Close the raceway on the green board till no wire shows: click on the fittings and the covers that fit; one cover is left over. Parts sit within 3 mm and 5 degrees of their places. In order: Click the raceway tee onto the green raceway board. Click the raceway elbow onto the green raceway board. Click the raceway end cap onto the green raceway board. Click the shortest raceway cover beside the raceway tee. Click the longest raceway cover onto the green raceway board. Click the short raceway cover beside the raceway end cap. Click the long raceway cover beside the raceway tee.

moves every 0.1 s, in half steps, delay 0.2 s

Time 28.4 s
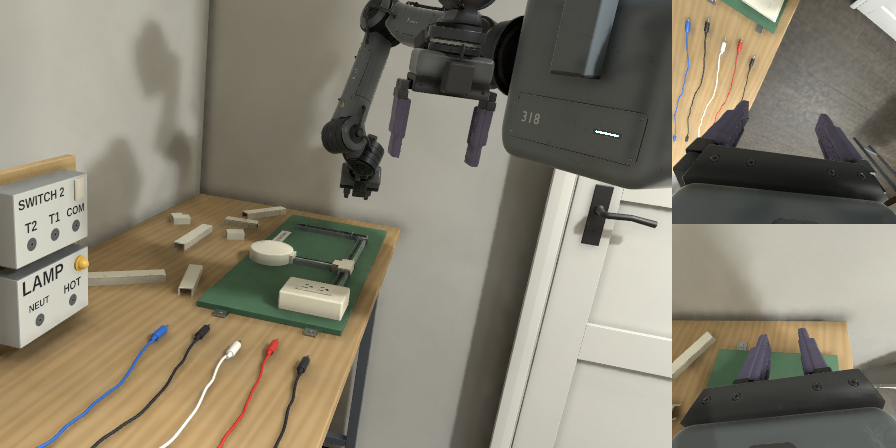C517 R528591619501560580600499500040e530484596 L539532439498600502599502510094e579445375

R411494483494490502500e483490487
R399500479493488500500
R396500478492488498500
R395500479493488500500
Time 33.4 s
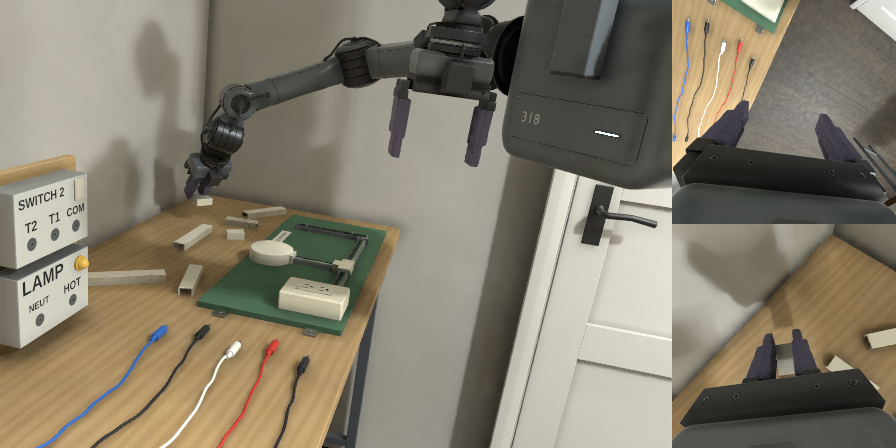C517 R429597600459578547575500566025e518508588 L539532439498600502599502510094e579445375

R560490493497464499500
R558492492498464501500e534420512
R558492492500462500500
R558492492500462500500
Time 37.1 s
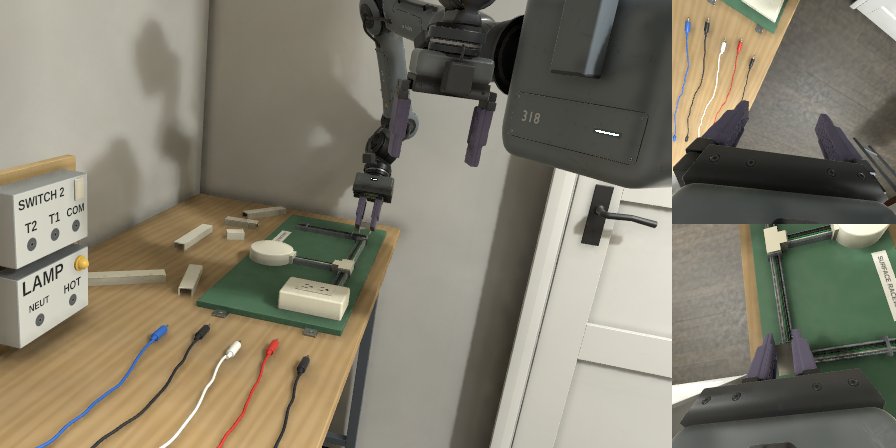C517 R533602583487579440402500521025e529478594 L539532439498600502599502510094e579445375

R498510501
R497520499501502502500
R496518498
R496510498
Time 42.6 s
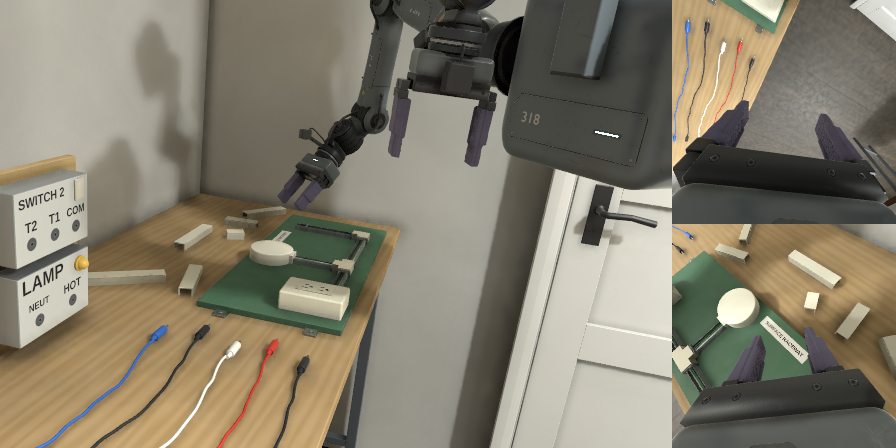C517 R484592581445571456438500578056e533470595 L539532439498600502599502510094e579445375

R453510497499518503500
R478504499499510503500
R494502499
hold
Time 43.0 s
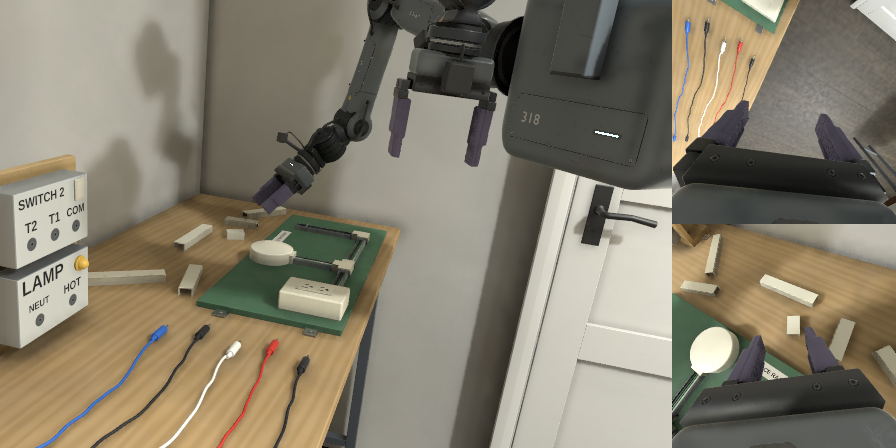C517 R469595580434568468456500590056e533475596 L539532439498600502599502510094e579445375

hold
R493490500500504500500
R480486498501508502500
R459508495499516503500
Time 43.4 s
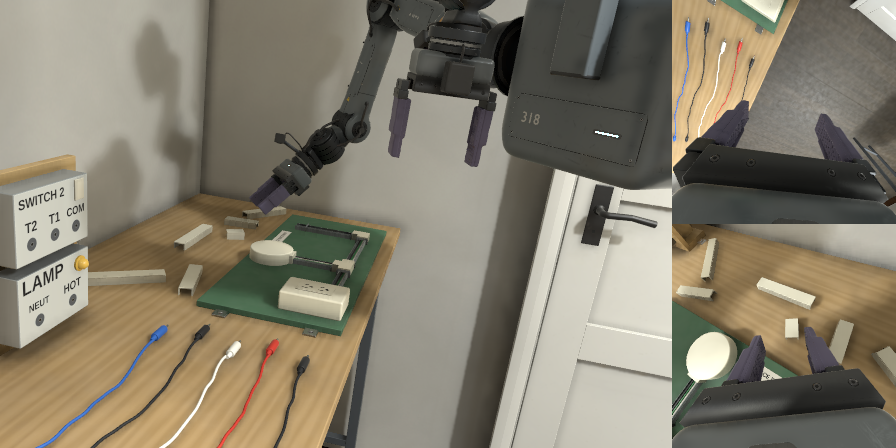C517 R468595580433568469458500591056e533475596 L539532439498600502599502510094e579445375

R447538495499522503500
R462548496499516503500
R485542498
R498524501500502500500
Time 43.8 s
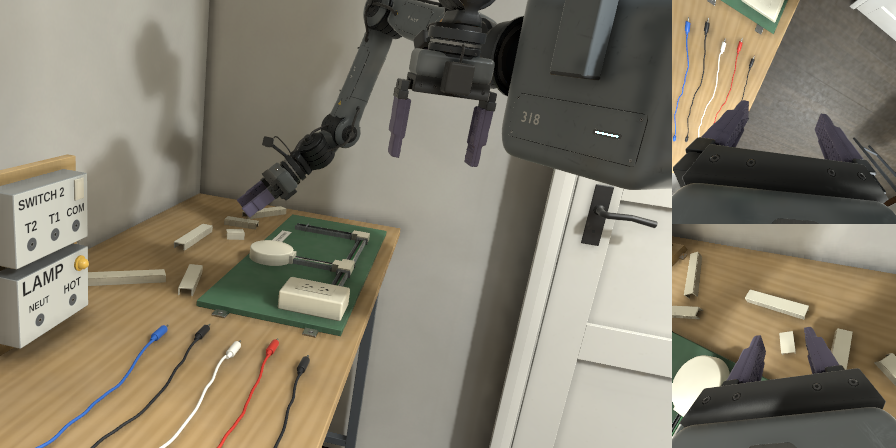C517 R459599579429566477469500595056e532479596 L539532439498600502599502510094e579445375

hold
R500500500
hold
R499500498500500500484
R493508497
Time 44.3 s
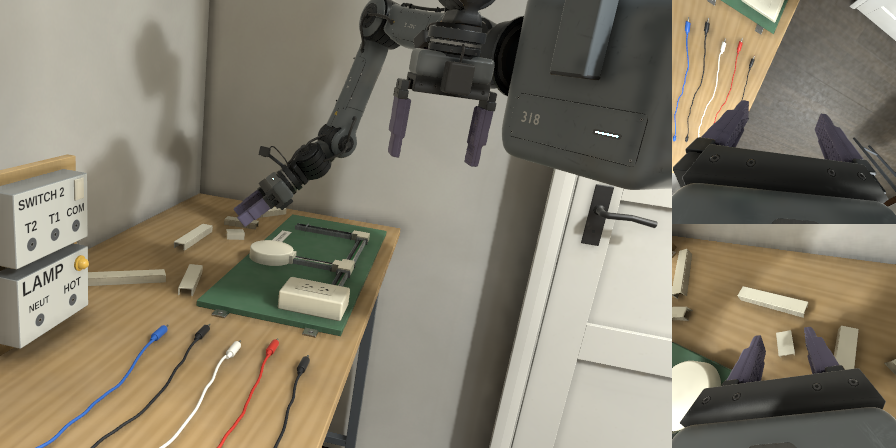C517 R458603579428566478471500596056e530485596 L539532439498600502599502510094e579445375

R488518496
R486528492
R485530495
R489526497
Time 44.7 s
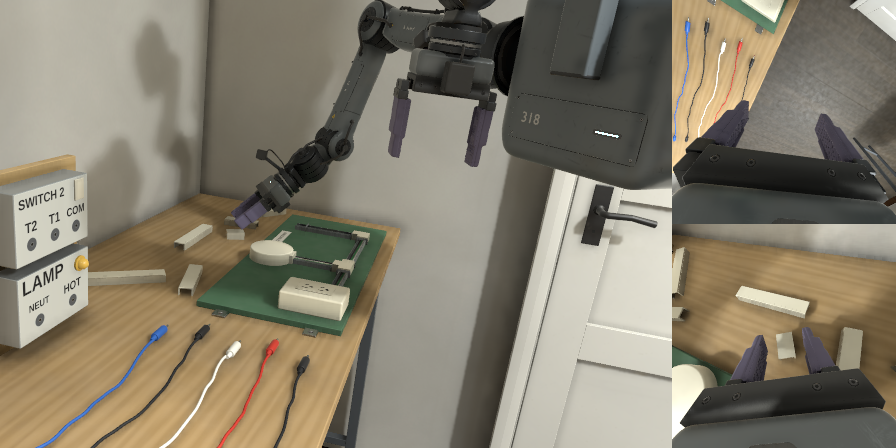C517 R457606578428566478471500596043e529487596 L539532439498600502599502510094e579445375

R493520497
R497512499
R500506500500498500480
R500504500
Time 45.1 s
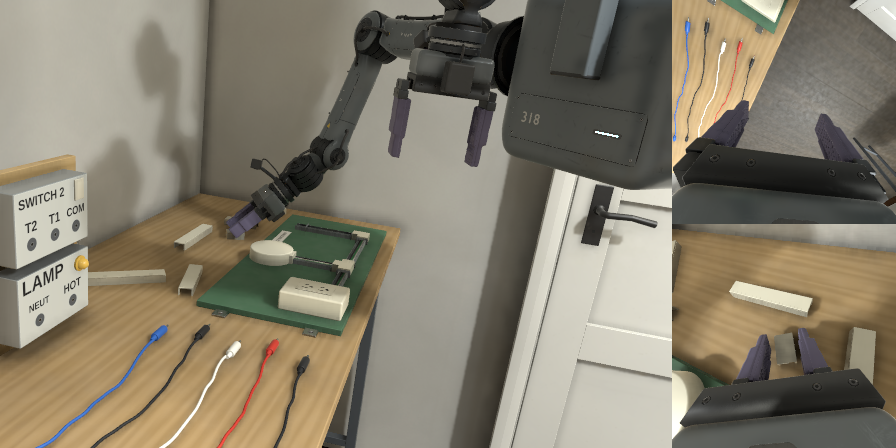C517 R454611577428566478471500596040e528493596 L539532439498600502599502510094e579445375

R500504500500500500500
hold
hold
hold
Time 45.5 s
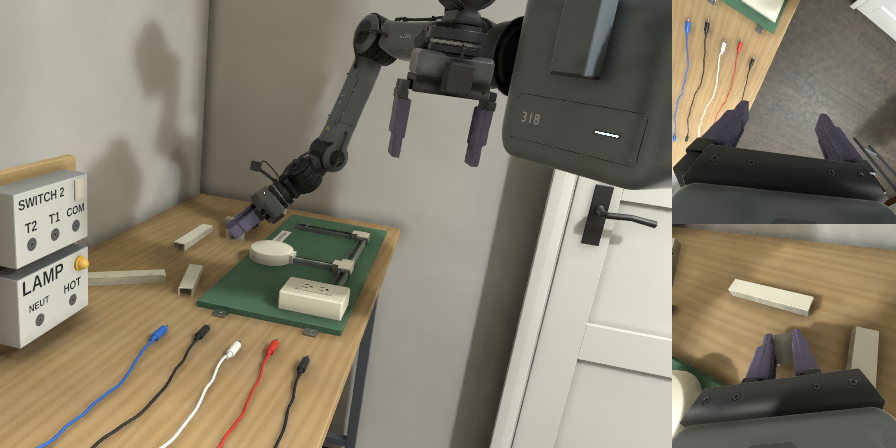C517 R454612577428566478470500596026e528495596 L539532439498600502599502510094e579445375

R500500500500500500492
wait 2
R500482500
R500460500
R498432501
R500414500
R500424500
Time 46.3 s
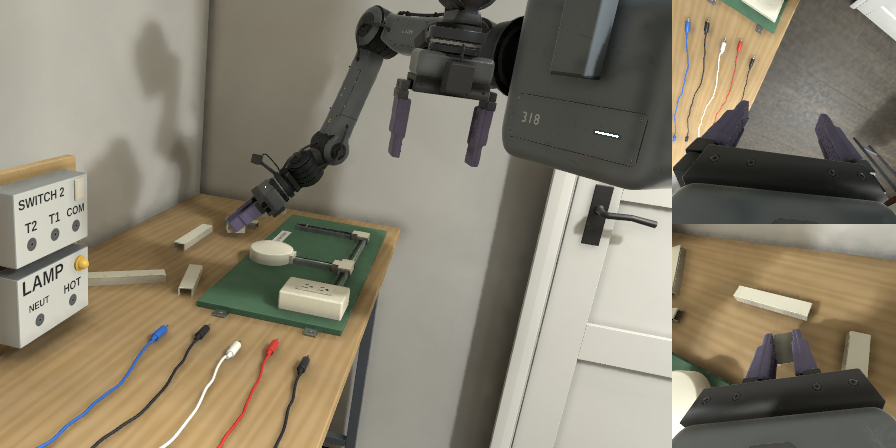C517 R454606577428566478471500596025e528491596 L539532439498600502599502510094e579445375

R500450500
R499476498
hold
hold
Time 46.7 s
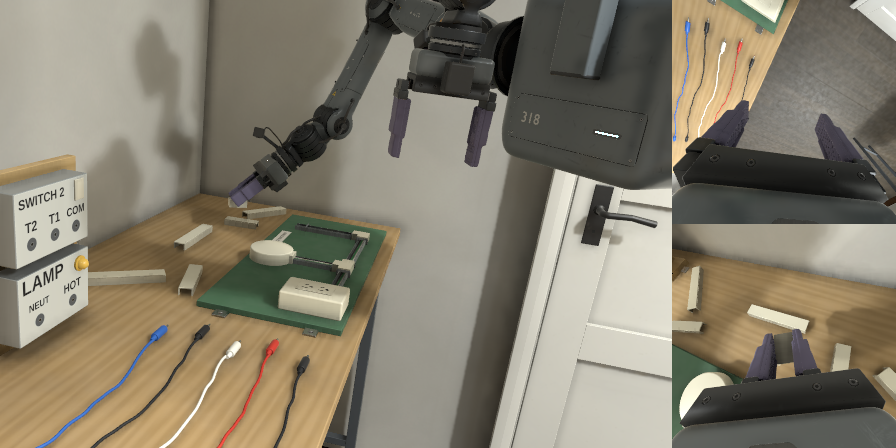C517 R454592577428566478470500596025e532476596 L539532439498600502599502510094e579445375

R500500500
B500501499
B499509489
B496522472
B494534456
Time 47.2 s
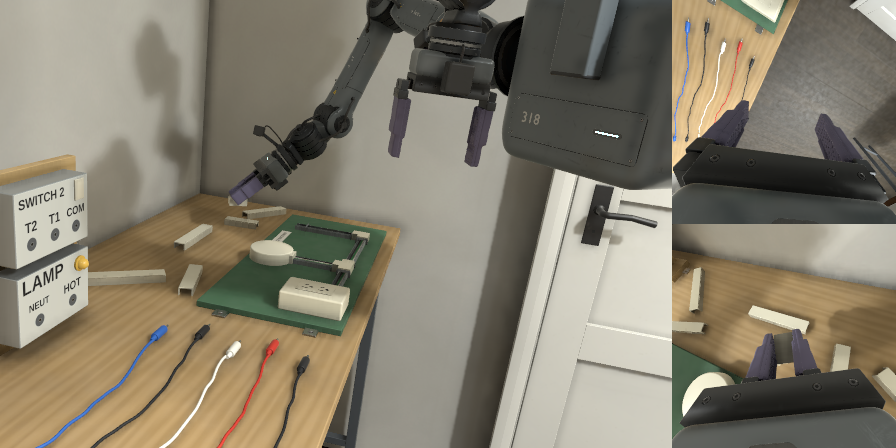C517 R455591577428566478471500596025e533476596 L539532439498600502600502510094e579445375

B494539449
B494536453
B495527465
B498513483
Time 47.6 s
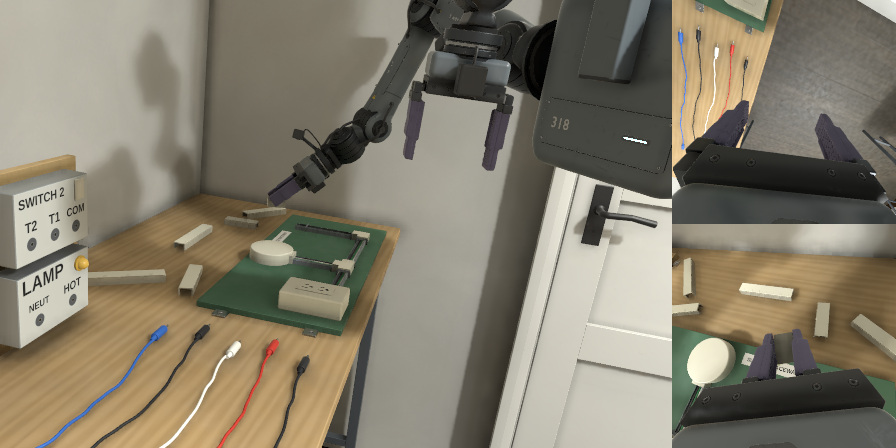C517 R480592585426566488484500599025e555476594 L544532437498600502600502497094e576445369

hold
hold
hold
hold
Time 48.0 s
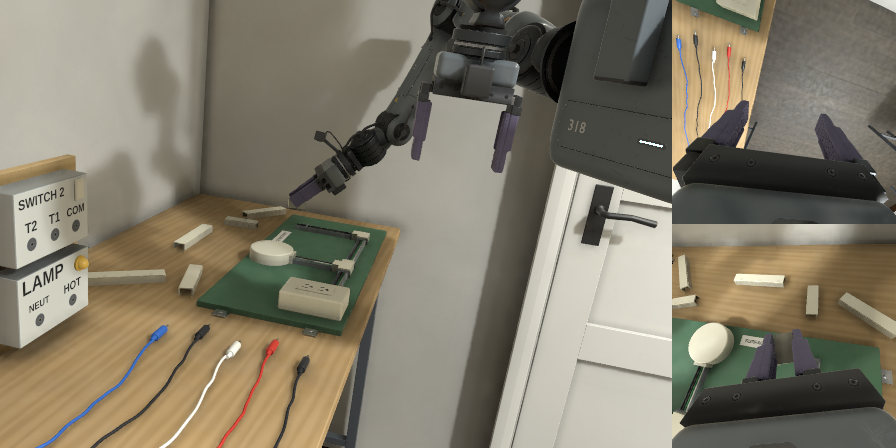C517 R488591587425566491488500599025e568476591 L546532436498600502600502492094e574445366

hold
hold
R499492506500504500500
R497484514500510500500
